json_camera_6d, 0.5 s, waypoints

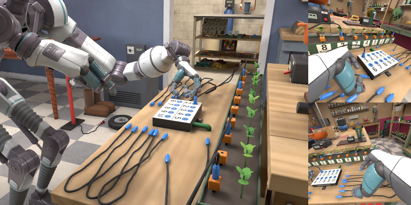R -146 -42 692, 39 52 76, 81 20 -55, 50, tips 22 10 153, 21 106 155, 9 54 92. L 111 -21 1092, -38 90 -21, -80 -21 56, 15, tips 24 -33 133, 26 -83 135, 9 -54 93. Base. Camera 409, 0 -93 -37
{"right": {"position": [-0.146, -0.042, 0.692], "rotation": [0.441, -0.831, 0.340, 0.808, 0.202, -0.553], "gripper": 0.050, "thumb": [0.022, 0.010, 0.153], "index": [0.021, 0.106, 0.155], "middle": [0.009, 0.054, 0.092]}, "left": {"position": [0.111, -0.021, 1.092], "rotation": [-0.461, -0.380, -0.802, -0.803, -0.206, 0.559], "gripper": 0.015, "thumb": [0.024, -0.033, 0.133], "index": [0.026, -0.083, 0.135], "middle": [0.009, -0.054, 0.093]}, "base": [0.000, 0.000, 0.000]}

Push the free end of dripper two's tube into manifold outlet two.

{"right": {"position": [-0.146, -0.042, 0.691], "rotation": [0.441, -0.831, 0.340, 0.808, 0.202, -0.553], "gripper": 0.050, "thumb": [0.022, 0.009, 0.153], "index": [0.021, 0.106, 0.154], "middle": [0.009, 0.055, 0.092]}, "left": {"position": [0.104, -0.005, 1.084], "rotation": [-0.460, -0.373, -0.806, -0.804, -0.209, 0.556], "gripper": 0.015, "thumb": [0.024, -0.033, 0.133], "index": [0.026, -0.083, 0.135], "middle": [0.009, -0.055, 0.094]}, "base": [0.000, 0.000, 0.000]}
